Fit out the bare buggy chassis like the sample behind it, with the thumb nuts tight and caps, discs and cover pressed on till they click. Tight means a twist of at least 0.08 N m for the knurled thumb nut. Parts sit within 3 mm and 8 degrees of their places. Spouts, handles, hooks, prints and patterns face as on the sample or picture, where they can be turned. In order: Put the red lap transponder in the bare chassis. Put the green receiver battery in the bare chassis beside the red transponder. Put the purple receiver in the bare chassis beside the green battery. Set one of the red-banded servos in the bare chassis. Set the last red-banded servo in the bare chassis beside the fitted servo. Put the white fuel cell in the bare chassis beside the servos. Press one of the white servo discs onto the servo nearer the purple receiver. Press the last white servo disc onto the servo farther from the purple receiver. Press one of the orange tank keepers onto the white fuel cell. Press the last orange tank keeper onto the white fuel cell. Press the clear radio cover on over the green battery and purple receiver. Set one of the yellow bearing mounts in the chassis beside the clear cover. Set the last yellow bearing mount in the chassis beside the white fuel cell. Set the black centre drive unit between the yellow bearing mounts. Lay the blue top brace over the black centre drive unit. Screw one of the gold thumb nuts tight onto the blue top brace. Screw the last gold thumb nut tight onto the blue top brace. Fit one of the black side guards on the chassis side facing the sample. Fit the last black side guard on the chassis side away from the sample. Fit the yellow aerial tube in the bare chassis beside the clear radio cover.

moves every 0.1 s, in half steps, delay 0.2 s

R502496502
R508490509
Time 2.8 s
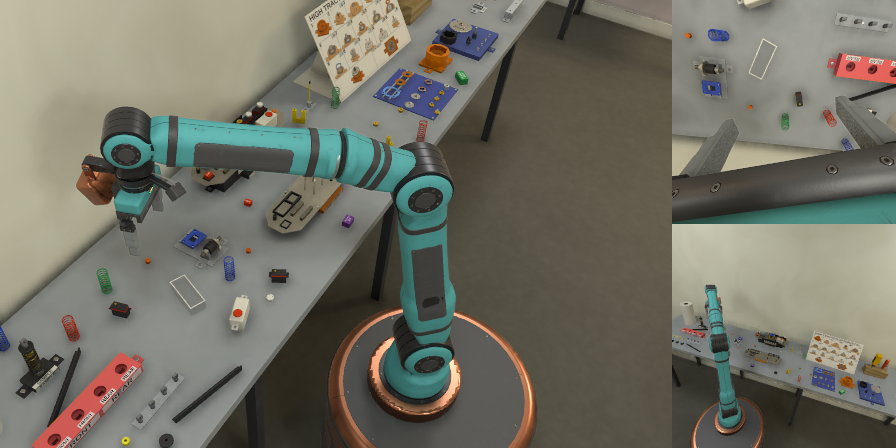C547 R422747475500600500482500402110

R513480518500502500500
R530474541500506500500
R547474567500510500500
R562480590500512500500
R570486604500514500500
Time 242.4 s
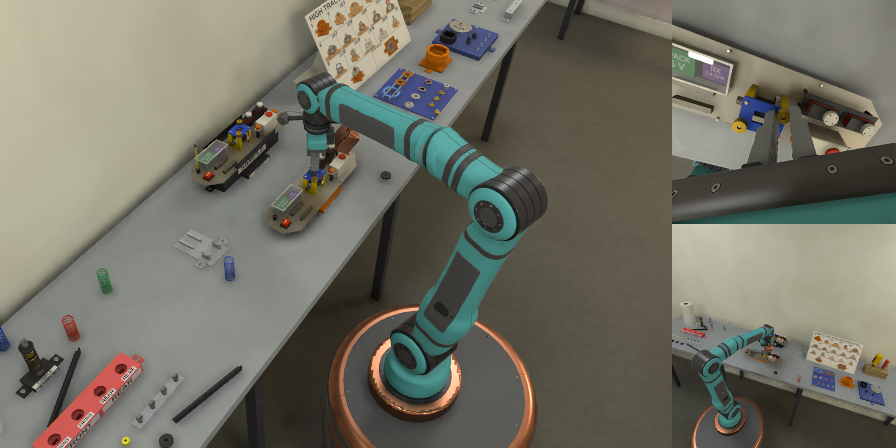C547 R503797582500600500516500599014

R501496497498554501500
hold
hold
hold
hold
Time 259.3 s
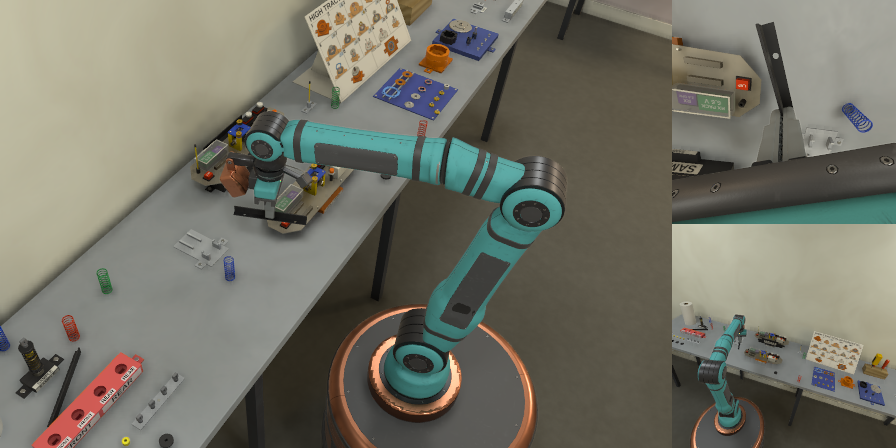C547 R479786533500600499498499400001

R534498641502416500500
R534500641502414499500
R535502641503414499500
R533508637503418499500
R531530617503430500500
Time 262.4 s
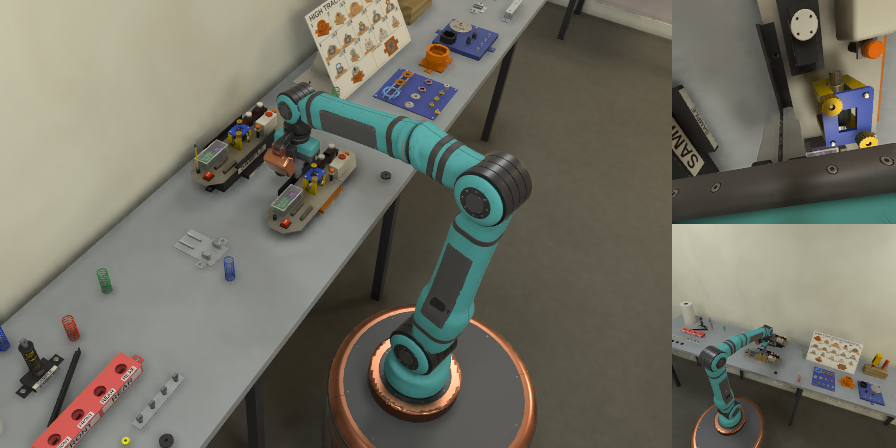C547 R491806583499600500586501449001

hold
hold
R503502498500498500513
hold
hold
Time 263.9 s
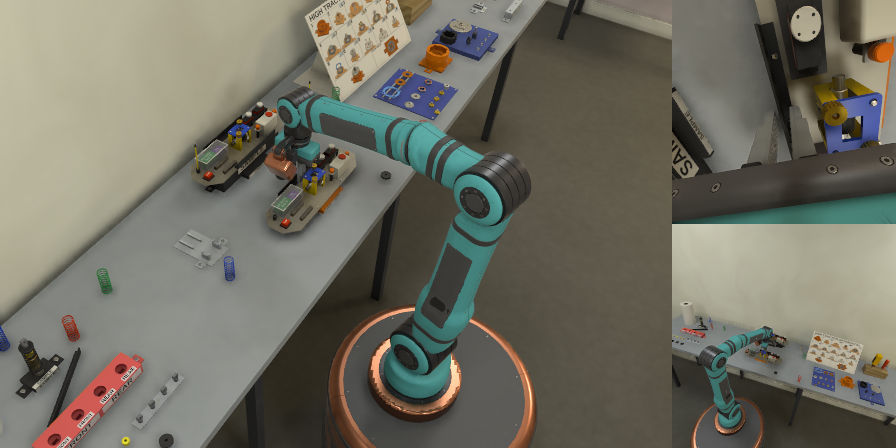C547 R491808582499600500587501450014

R473430458
R453440430504494500500
R438456406507492501500
R426470392509490500500
R423476387509490500500
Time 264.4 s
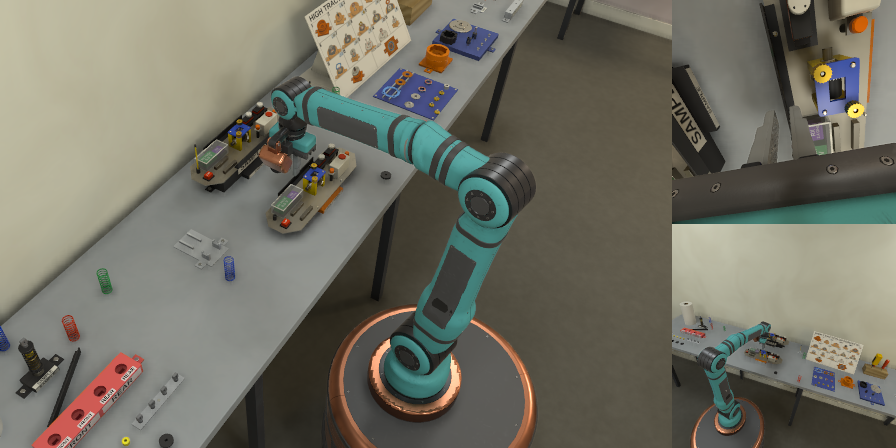C547 R485797575500600501588501452014

R422480385507490501500
R422480385507490501500
R422480385506490499500
R420480385506490499500
R420480385508490499500
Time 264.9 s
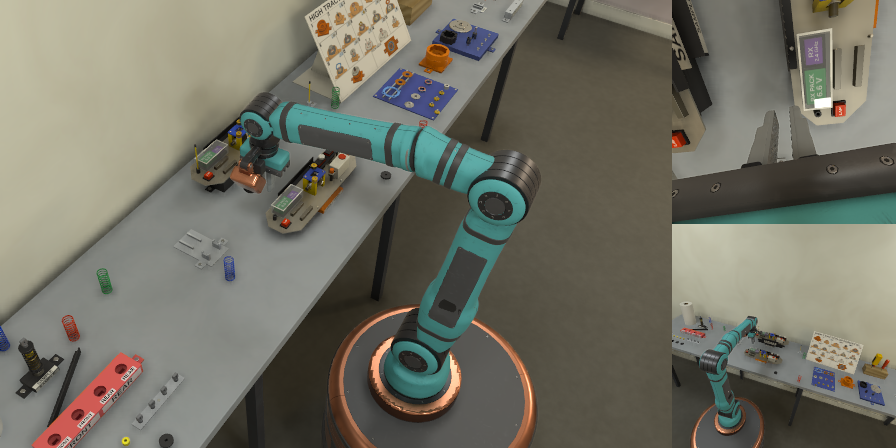C547 R469792552500600508591503458014

R421480384508490499500
R422480385508490499500
R422482385506490500500
R422480386506490500500
R422480384506490500500
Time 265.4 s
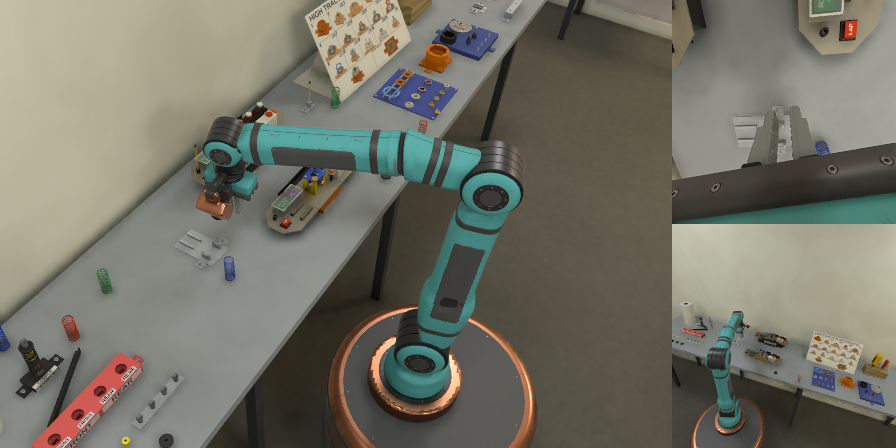C547 R453788528501599515594504465014

R420480386506490498500
R420480385508490497500
R420480387508492498500
R422480386508492498500
R424480386508490498500
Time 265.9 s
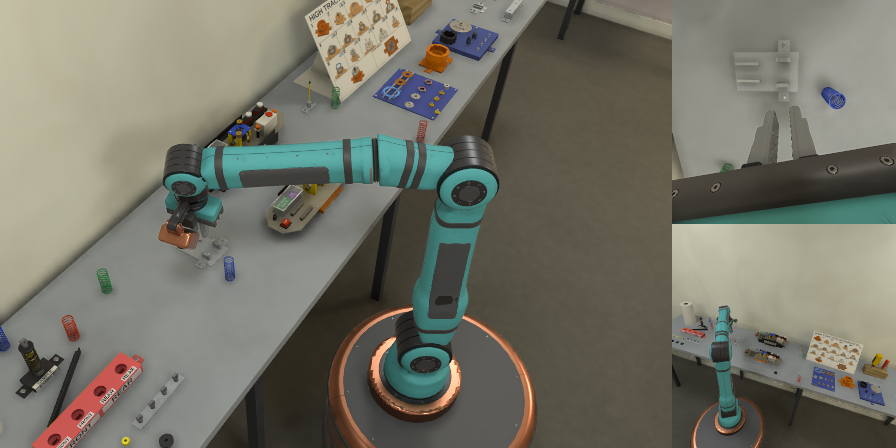C547 R436784505501598520596505472014

R423480386508490498500
R422480388508490498500
R422480387508490498500
R422480388506490499500
R423480387507490496500
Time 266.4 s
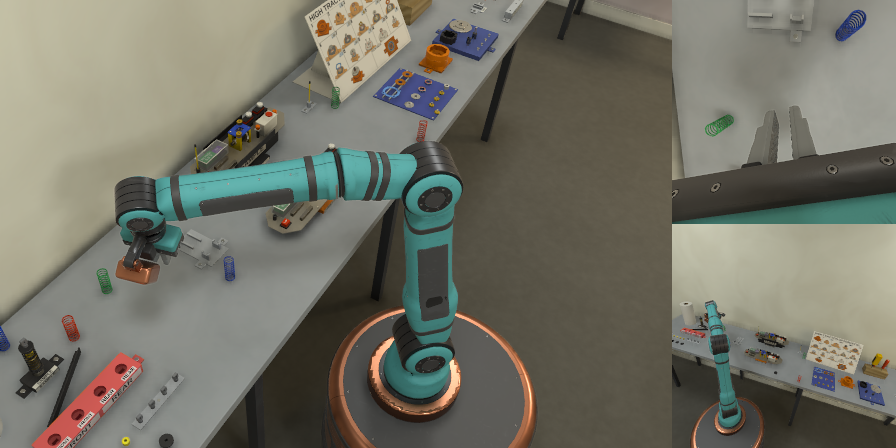C547 R419780481501596526598504479014

R423478389507492497500
R423480388508492497500
R423482389508492497500
R424486390508490497500
R424500390508490497500
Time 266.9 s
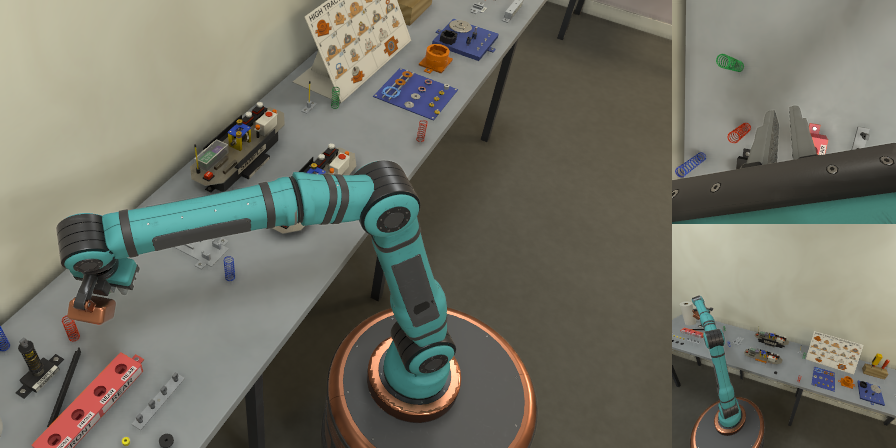C547 R402776457502595532599503485014

R426516392508490497500
R433540405506492497500
R444560421506494497500
R459576441504496498500
R471586456
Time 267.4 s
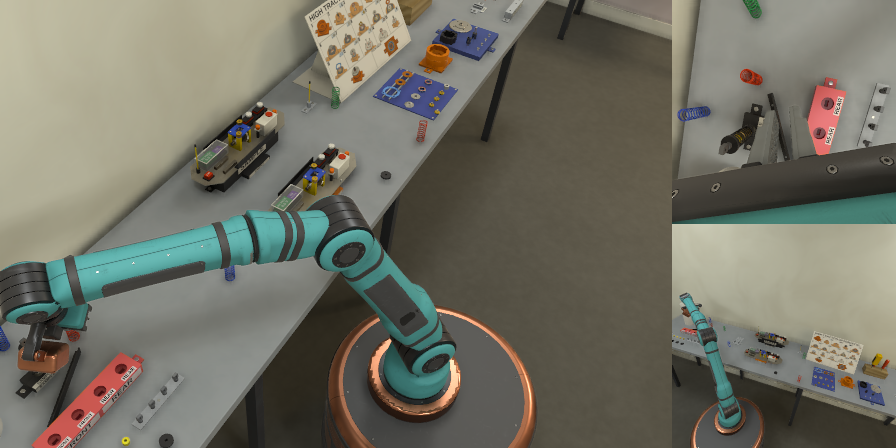C547 R387779435502593537600501492014

R480594471502498500500
R489596481
R493586488500498500500
R500568494
R502542500
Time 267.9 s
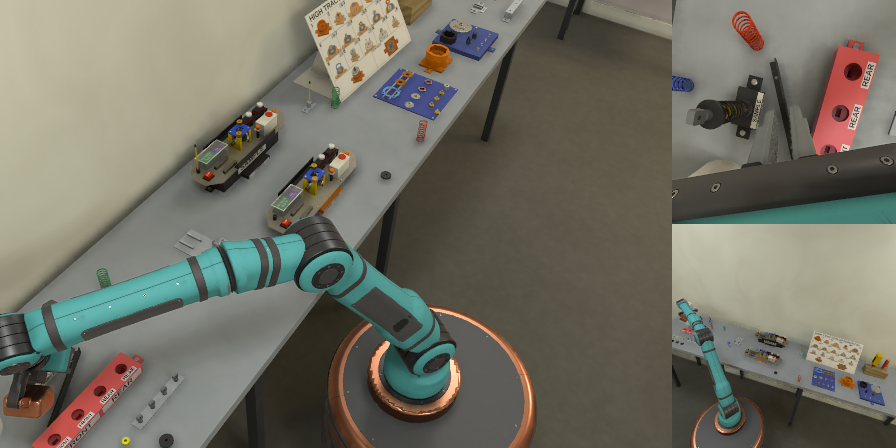C547 R381800426502592539600500494014

hold
hold
hold
hold
hold
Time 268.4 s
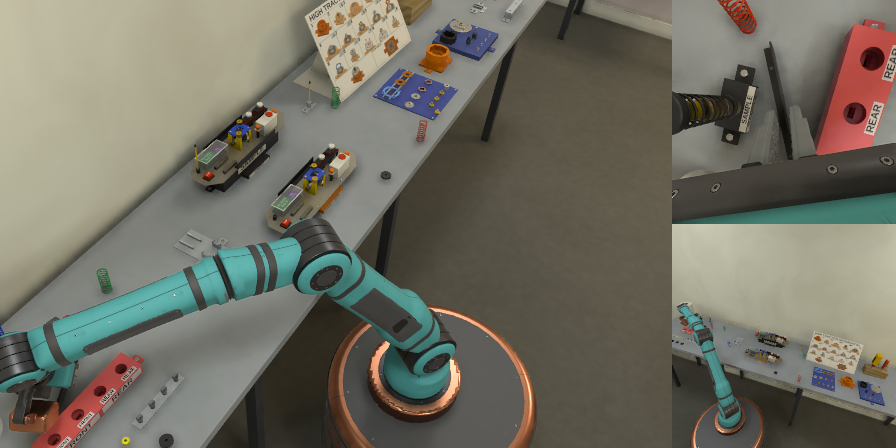C547 R381806426502592539600500494014

hold
R502496504
hold
hold
R502496502
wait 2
R504510500
R504524500
R504532500
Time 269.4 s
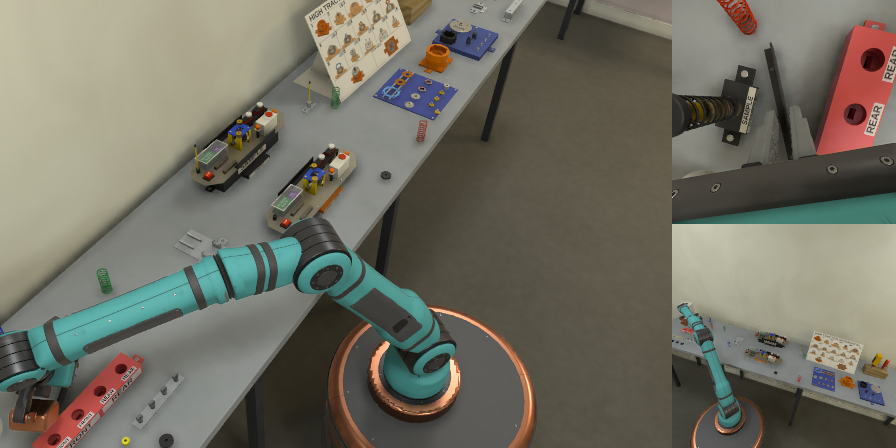C547 R381806426502592539600500494014

R504530500
R502518500
R502508500
hold
R502498502500500500486
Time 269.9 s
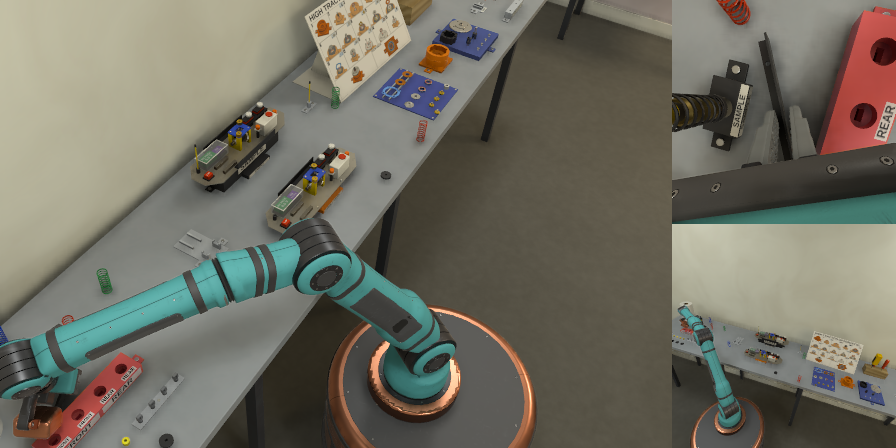C547 R381812426502592539600500494014

hold
hold
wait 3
R502480502500500500504
R502462502
R502444502
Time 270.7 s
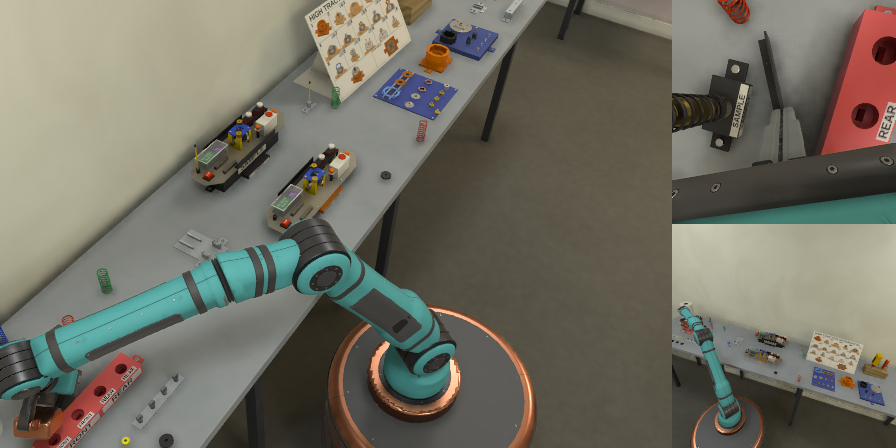C547 R381812426502592539600500494001

R504430504
R510412507
R517392517500502500500
R532384534
R549386551500506502500
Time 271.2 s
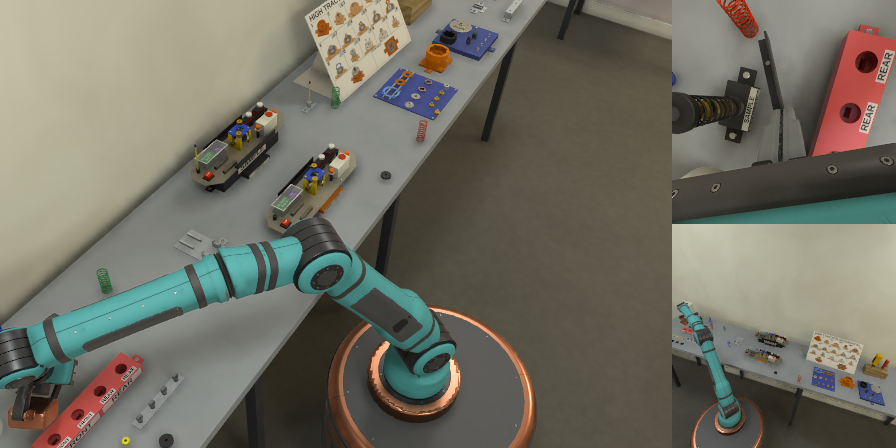C547 R382799427503592539600500494001

R567402570500506502500
R580420585500508500500
R588442595500508500500
R594460600500510500500
R597476600498510500500
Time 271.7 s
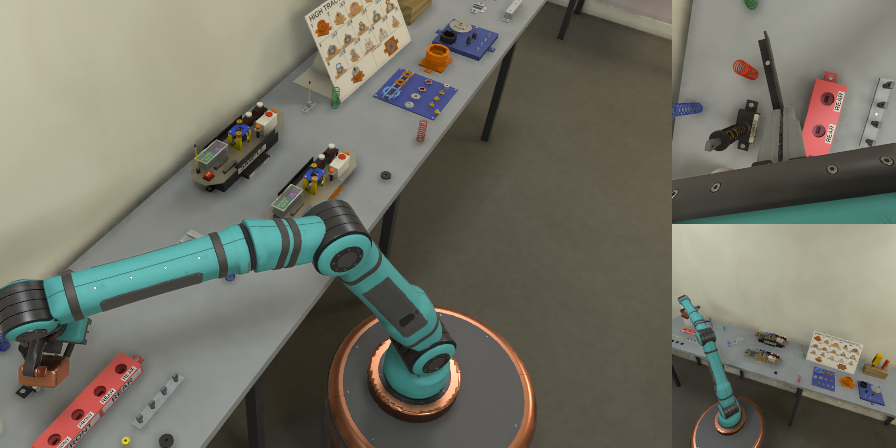C547 R393779439504592539600500490001

R599486603498510500500
R599496604500510500500
R598502605500510500500
R600506603500510500500
R600506604500510500500
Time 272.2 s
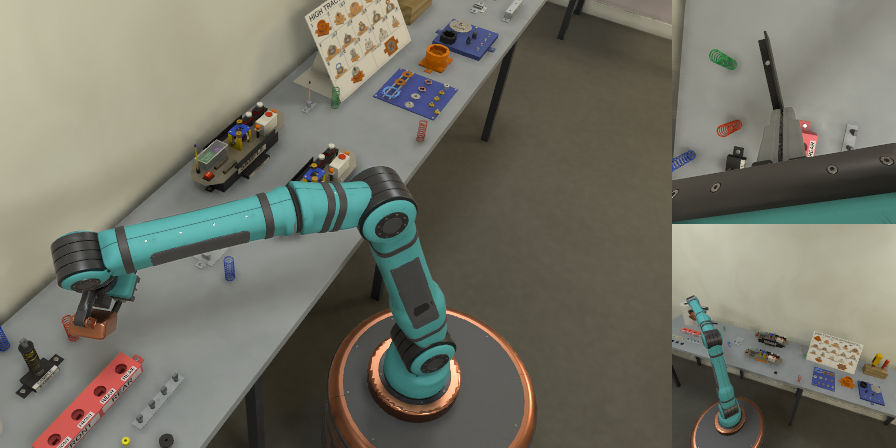C547 R415776462506592538598500483001

R599506603500510500500
R599508604500510500500
R599508603500510500500
R598508604500510500500
R600508603500510498500
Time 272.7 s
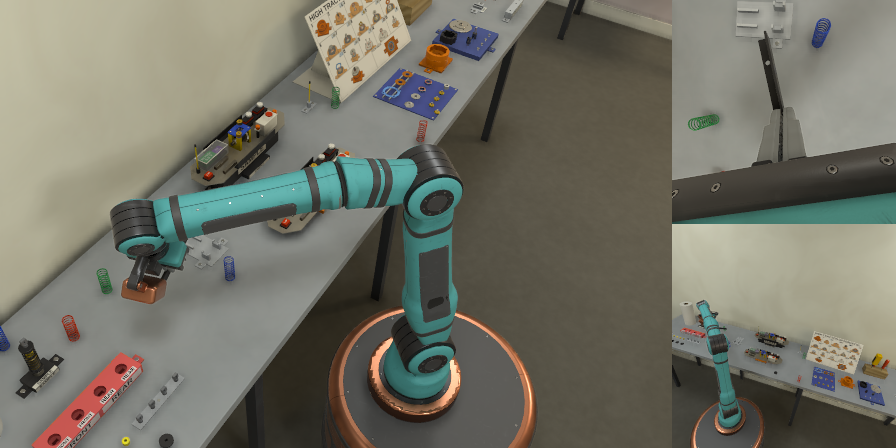C547 R433778482508592537597501476001

R600508604499510498500
R600508603500510500500
R600506604500510500500
R599506603500510500500
R597508603500510500500
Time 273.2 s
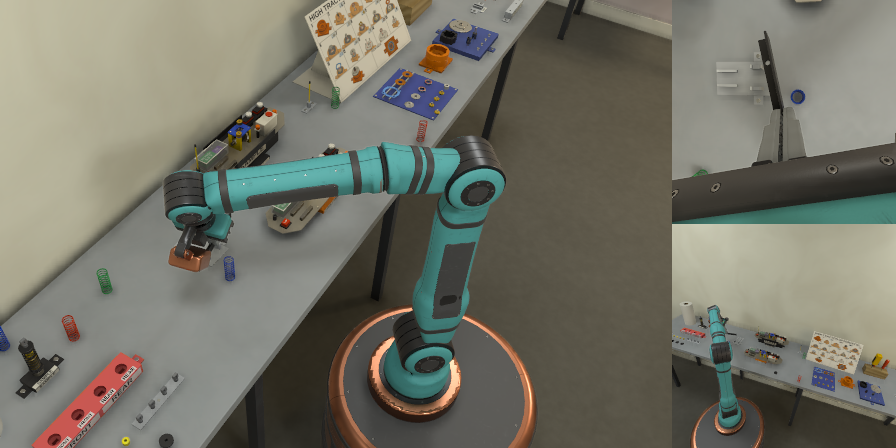C547 R455780505512593536595500469001

R597508602502510499500
R599508603502510499500
R599508604502510499500
R599506603502510499500
R598508602502510499500
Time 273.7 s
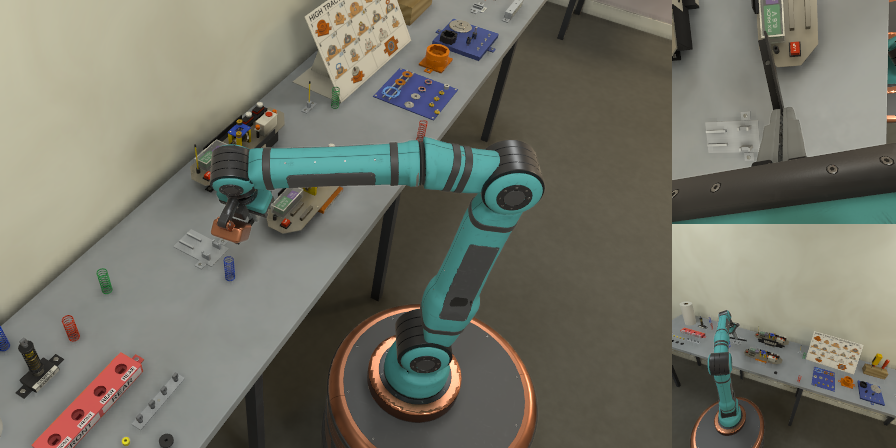C547 R473782525514593535593500462001

R599508603502510499500
R598508603502510499500
R598506602502510499500
R598506602502510499500
R596508602502508499500
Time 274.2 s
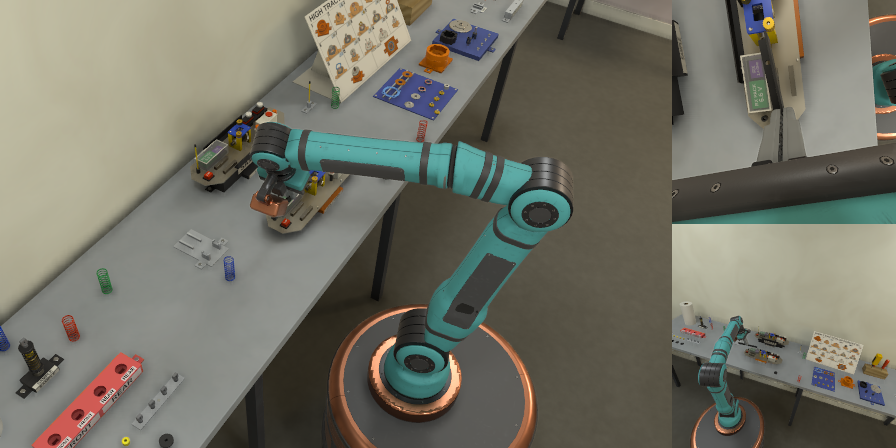C547 R494784546517593534590500456001

R590518595503508501500
R579528585502508499500
R557540558
R533546534
R514534517
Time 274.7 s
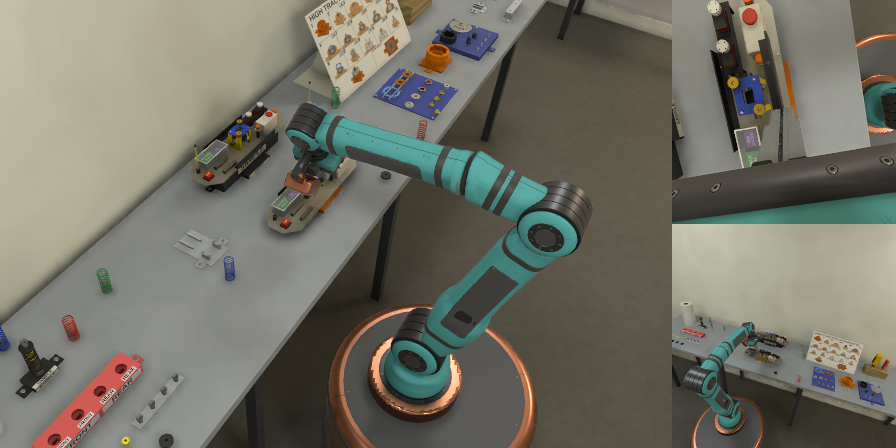C547 R512789566519593533587500450001

R506518506
hold
hold
hold
hold
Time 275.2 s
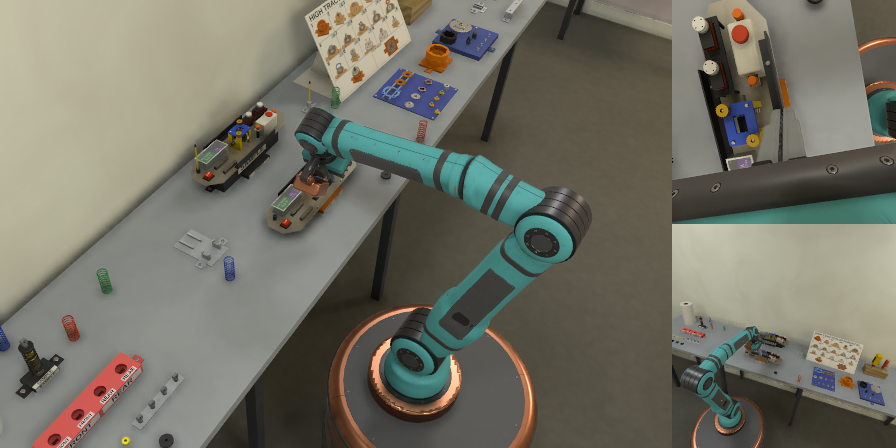C547 R515794569520592533586500450001

hold
R502500499
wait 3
R501504497
R499510498
R499514498
R500516500
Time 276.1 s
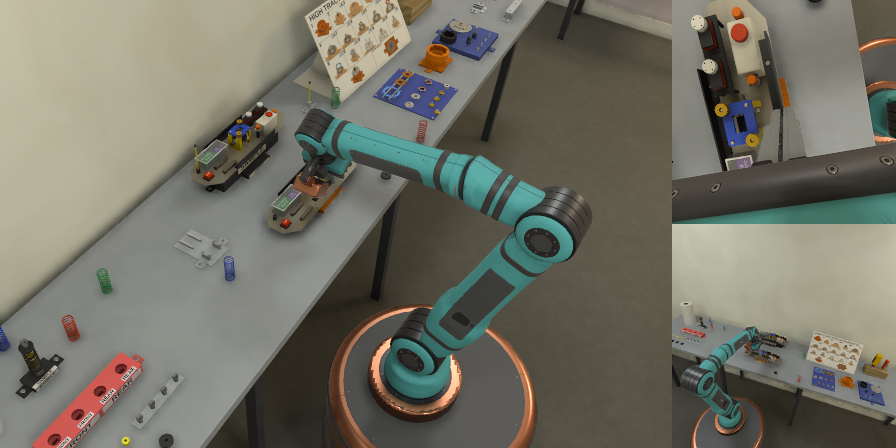C547 R515795569520592533586500450001

R502522499
R502528499
R502536499
R502538499
R502534499
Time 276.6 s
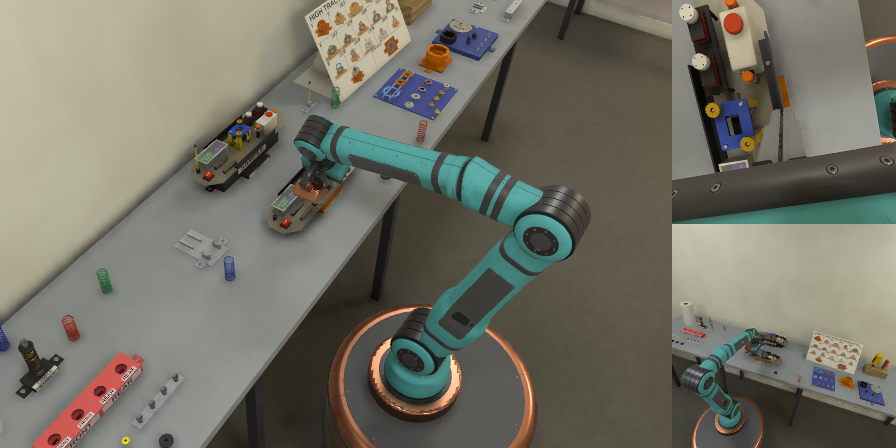C547 R514801569520592533586500450001

R502524499
R502518499501500502500
R502516499
hold
R500504500
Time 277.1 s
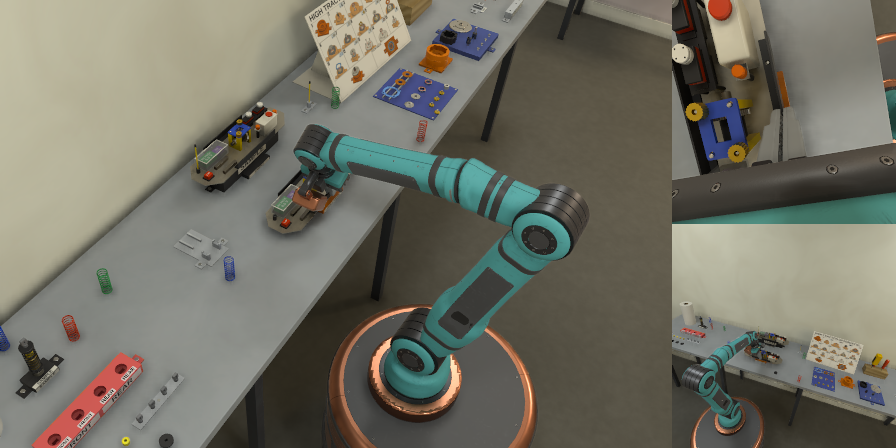C547 R514807568520592534586500450001

hold
hold
R500502500500500500513
hold
hold
R503498501
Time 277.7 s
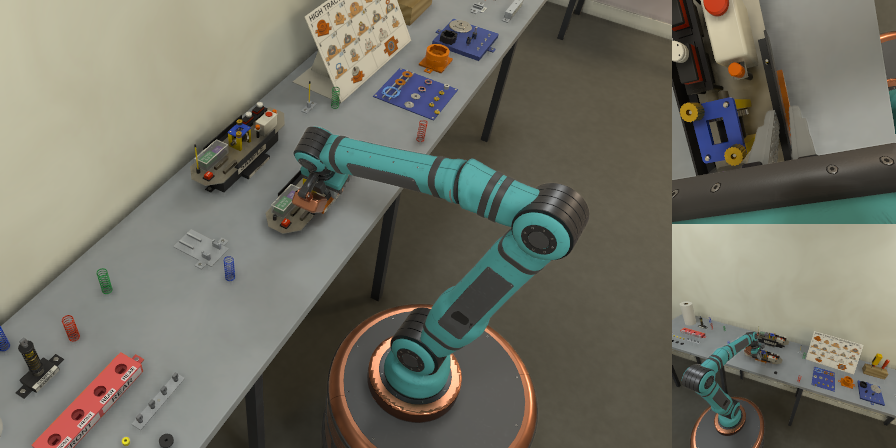C547 R514807569520592534586500450014

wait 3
R502480499
R501460502
R501430509
R499410522498500501500
R493404548495500503500
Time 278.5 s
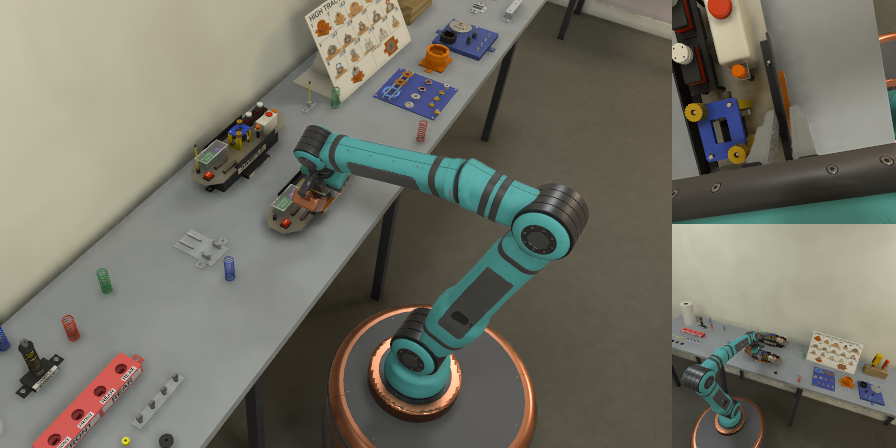C547 R514802569520592534586500450014

R489414576491500505505
R485436601490500506500
R482458617490500506500
R482478624490500506500
R481490627490500506500
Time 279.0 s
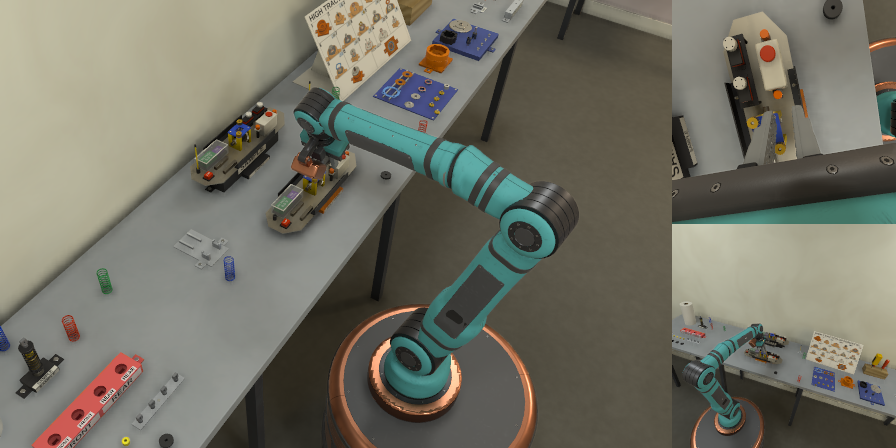C547 R512787582517594529586500450019

R481498627488500507500
R481500627488500507500
R481502627488500507500
R481502627491500508500
R480502625491500508500
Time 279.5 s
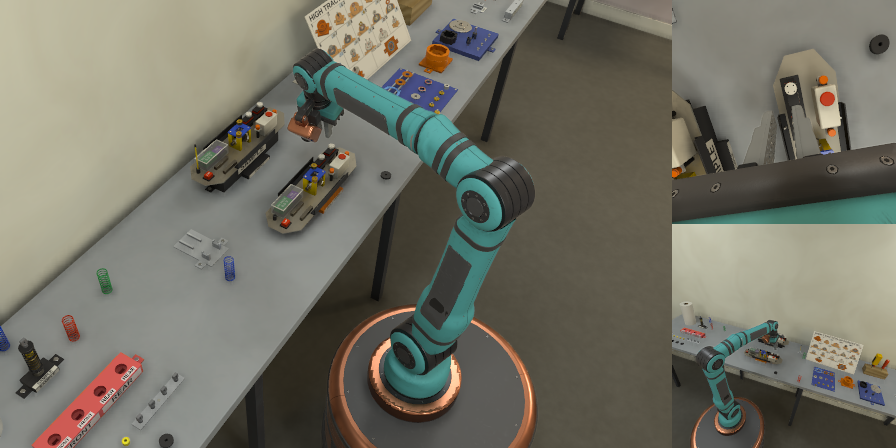C547 R507785608512597520586500450019

R480502625489500509500
R480502625488500507500
R481502627488500507500
R480502625488500507500
R480500625488500507500
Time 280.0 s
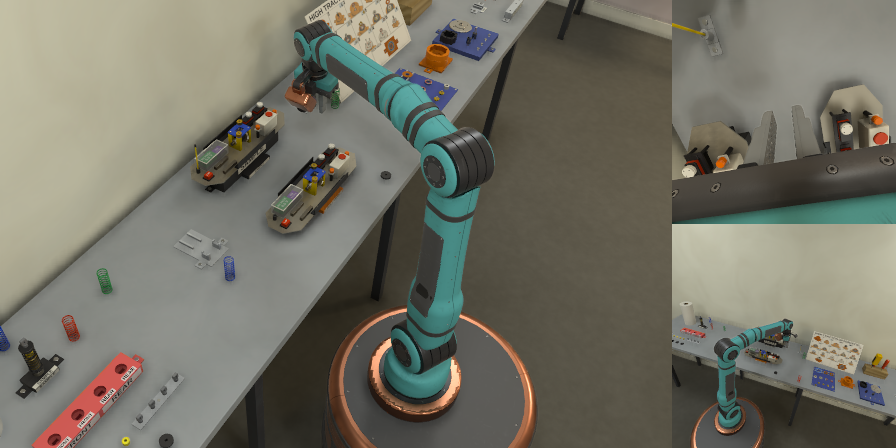C547 R503786635507599511586500450019

R481500622491500508500
R481500615491500508500
R486500596491500505500
R488500572493500504500
R494500541
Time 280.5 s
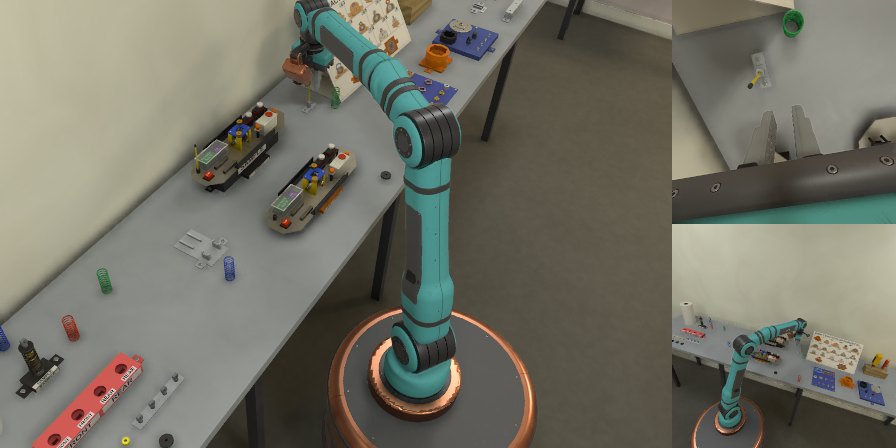C547 R498787663501600501586500450019

hold
R499496503
hold
hold
hold
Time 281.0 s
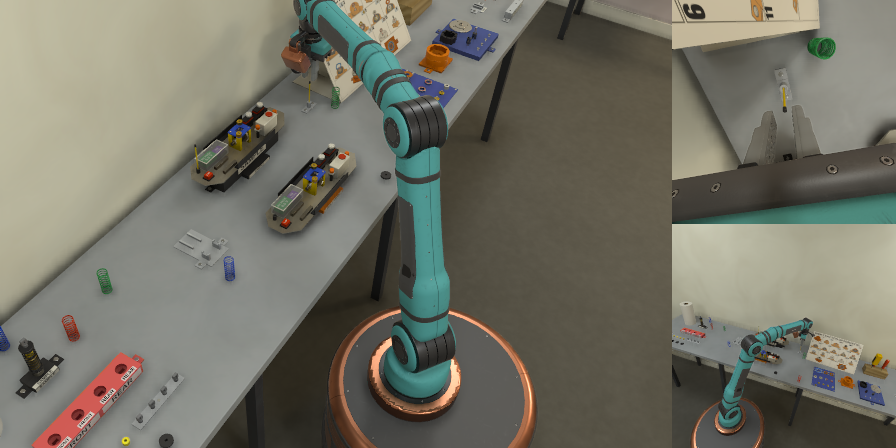C547 R497787668500600500586500450019

R502514496
R504530495
R504540495
R502538496
R501526497
hold
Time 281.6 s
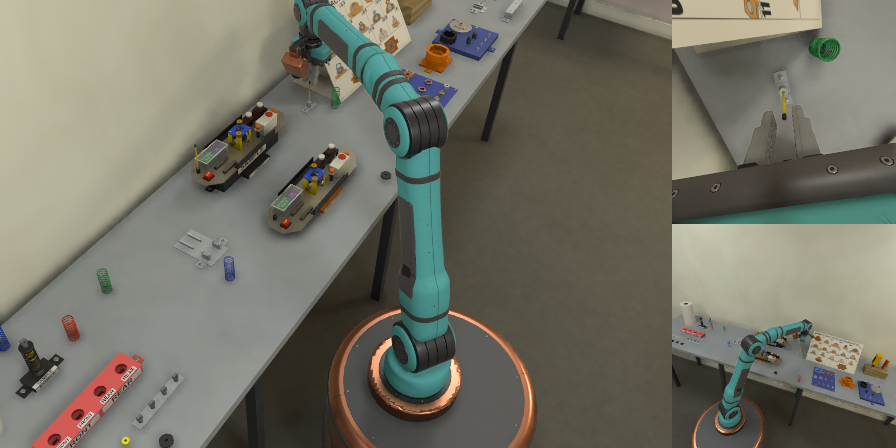C547 R497793668500600500586500450019

hold
R502496499500500500481
hold
hold
R502498496
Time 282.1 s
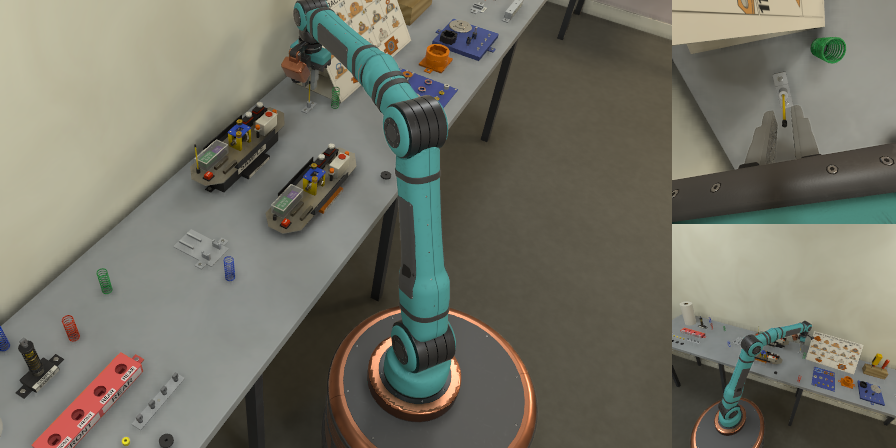C547 R497795668500600500586500450004

hold
hold
hold
R501482497
R501464497
R501446497
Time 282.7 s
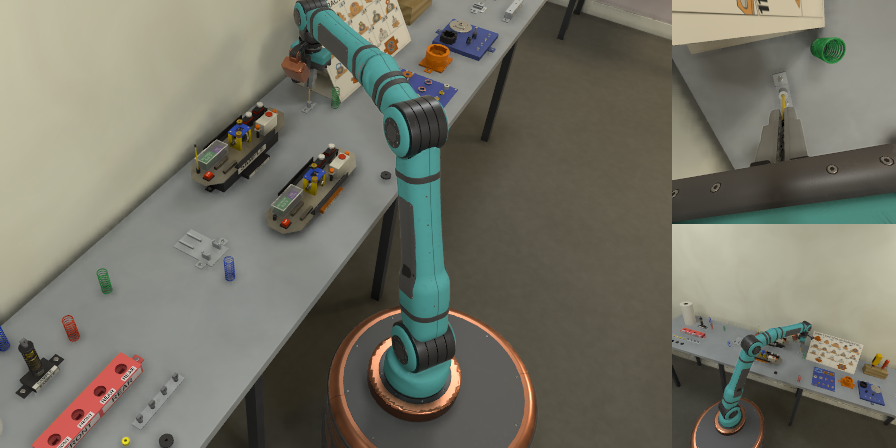C547 R497795668500600500586500450004

R501436495
R499422478
R495412452
R490420420
R488438391
